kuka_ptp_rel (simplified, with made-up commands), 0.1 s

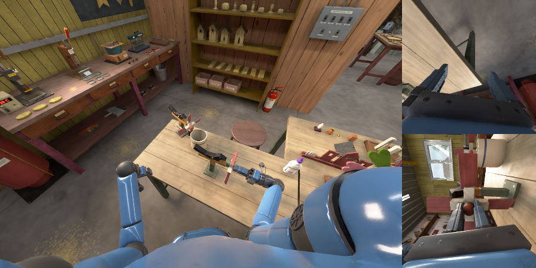R joints 48 -4 82 89 -103 156, 421 -270 161, 58 82 3, 19 -10 -98, 26. L joints 9 0 109 0 -92 3, 490 278 111, 29 4 -96, -20 98 -2, 94. Torso joints 833. Base. Camera 107 -13 877, 64 -11 -76, -17 -99 0

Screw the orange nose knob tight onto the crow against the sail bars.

R: PTP_REL {A1 -0.02, A2 0.01, A3 -0.07, A4 0.16, A5 0.02, A6 -0.08}
R: GRIP(40.8)
